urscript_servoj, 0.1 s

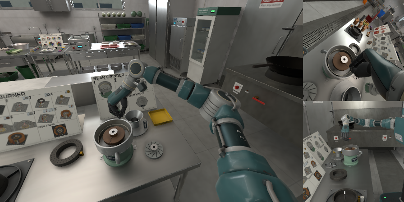R joints 86 46 -72 86 111 -78 -43, 565 -116 228, -1 0 -100, 13 99 0, 0, tips 15 43 123, 21 52 126, 4 50 125, -12 52 122, -27 54 109. Torso joints 658. Base. Camera 132 -46 597, 72 -39 -57, -47 -88 0
servoj([1.4948, 0.8051, -1.2548, 1.4970, 1.9422, -1.3550, -0.7564])
rq_move(255)
set_thumb([0.015, 0.043, 0.123])
set_index([0.021, 0.052, 0.126])
set_middle([0.004, 0.050, 0.125])
set_ring([-0.012, 0.052, 0.122])
set_little([-0.027, 0.054, 0.109])
set_torso([0.658])
set_base([0.000, 0.000, 0.0000])

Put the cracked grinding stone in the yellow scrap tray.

servoj([1.4982, 0.8396, -1.2735, 1.6080, 1.8556, -1.2531, -0.5303])
rq_move(146)
set_thumb([0.015, 0.013, 0.125])
set_index([0.022, 0.079, 0.127])
set_middle([0.003, 0.079, 0.127])
set_ring([-0.012, 0.081, 0.123])
set_little([-0.028, 0.084, 0.110])
set_base([0.000, 0.000, -0.0004])
